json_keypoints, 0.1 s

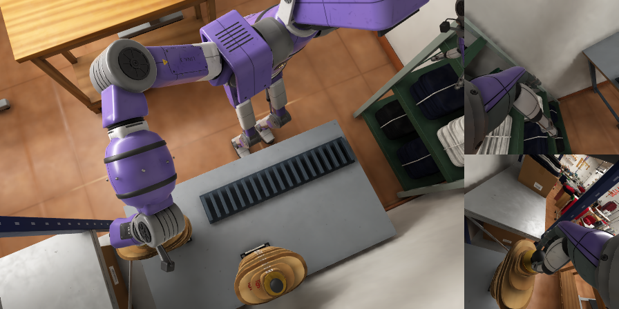R 274 -635 427, 0 0 -100, -43 -90 0, 28, tips 18 24 125, 24 67 125, 6 67 125, -10 42 56. L 367 428 322, 0 0 -100, -100 0 0, 96, tips 15 12 123, 21 -106 124, 4 -106 125, -13 -107 122. Base. Camera 383 -423 1187, -20 13 -97, 55 83 0
{"right": {"points": [274.4, -634.7, 547.3, 284.5, -613.1, 427.3, 263.7, -656.6, 427.4], "thumb": [17.9, 23.7, 124.8], "index": [23.9, 66.9, 125.2], "middle": [6.3, 66.9, 125.1], "ring": [-9.8, 42.3, 56.5]}, "left": {"points": [366.7, 428.1, 442.4, 308.6, 428.0, 322.4, 424.6, 427.9, 322.4], "thumb": [15.0, 12.0, 123.1], "index": [21.1, -105.7, 124.2], "middle": [4.0, -106.2, 125.3], "ring": [-12.5, -106.9, 121.5]}, "base": [0.0, 0.0, 0.000]}

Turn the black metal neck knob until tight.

{"right": {"points": [273.7, -635.2, 547.3, 271.6, -608.1, 427.4, 275.5, -661.8, 427.2], "thumb": [16.9, 20.2, 124.3], "index": [23.9, 72.0, 125.2], "middle": [6.3, 71.9, 125.0], "ring": [-9.8, 41.8, 57.6]}, "left": {"points": [365.5, 428.0, 442.8, 307.5, 427.9, 322.8, 423.5, 427.8, 322.8]}, "base": [0.1, 0.0, 0.001]}
